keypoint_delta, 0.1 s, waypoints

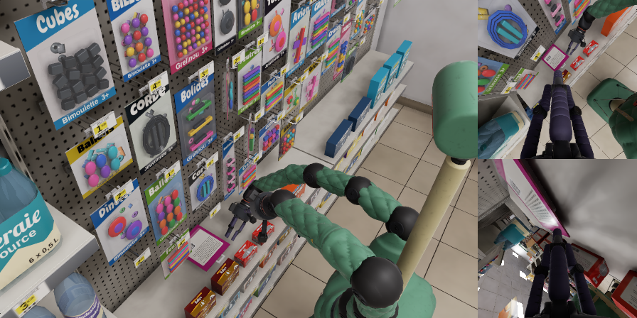R -44 1506 1101, -49 53 -69, 31 85 43, 28. L 41 1037 867, -31 76 56, 87 0 49, 24. Camera 1557, 0 69 73, 100 0 0

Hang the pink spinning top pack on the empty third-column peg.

R498532500500500500500500499 L500500500504500502496500499
